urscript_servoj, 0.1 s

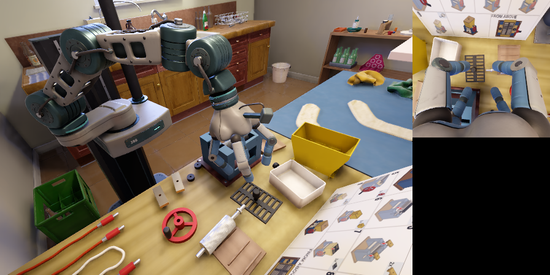R joints 78 -106 47 54 16 60 153, 633 64 179, 34 2 -94, -72 -64 -27, 71, tips 0 -45 157, 45 0 157, 0 45 157, -45 0 157. Torso joints 582. Base. Camera 816 -230 524, -59 55 -60, 73 68 -10
servoj([1.3619, -1.8580, 0.8224, 0.9458, 0.2816, 1.0413, 2.6770])
rq_move(143)
set_thumb([0.000, -0.045, 0.157])
set_index([0.045, 0.000, 0.157])
set_middle([0.000, 0.045, 0.157])
set_ring([-0.045, 0.000, 0.157])
set_torso([0.582])
set_base([0.000, 0.000, 0.0000])

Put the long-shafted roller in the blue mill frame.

servoj([1.4176, -1.8263, 0.8482, 0.9723, 0.2486, 1.0175, 2.6102])
set_thumb([0.000, -0.044, 0.157])
set_base([0.000, 0.000, 0.0001])
